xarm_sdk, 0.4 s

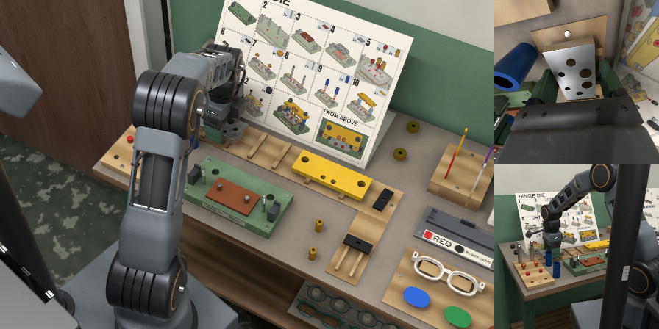R 470 211 28, 0 1 -100, 97 22 0, 69. Base. Camera -248 -487 1152, 47 41 -78, 67 -74 1
arm.set_servo_cartesian([470.3, 210.8, 27.8, -179.8, -0.4, 102.9])
arm.set_gripper_position(623)
base.move(0.0, 0.0, 0.0)

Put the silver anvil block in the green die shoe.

arm.set_servo_cartesian([470.4, 211.0, 27.8, -179.9, -0.4, 102.9])
arm.set_gripper_position(262)
base.move(0.2, 0.0, 0.0)
